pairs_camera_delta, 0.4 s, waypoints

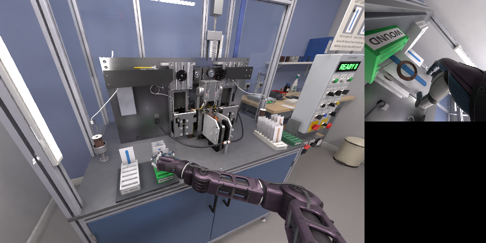R -87 137 545, -34 -44 83, -94 14 -31, 31, tips 12 10 94, 13 69 94, 6 38 52, -8 36 47, -18 35 43. Base. Head -20 26. Camera 496, 0 -90 -44

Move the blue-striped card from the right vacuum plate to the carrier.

position x=+0 y=+18 z=+9 rotation rx=+0.1 ry=+0.1 rz=+0.0 grip=-15 thumb thumb_x=+0 thumb_y=+4 thumb_z=+0 index index_x=+0 index_y=-4 index_z=-1 middle middle_x=+0 middle_y=+0 middle_z=+0 ring ring_x=+0 ring_y=+0 ring_z=+0 little little_x=+0 little_y=+0 little_z=+0 | base forward=+0 left=+0 turn_left=+0.0
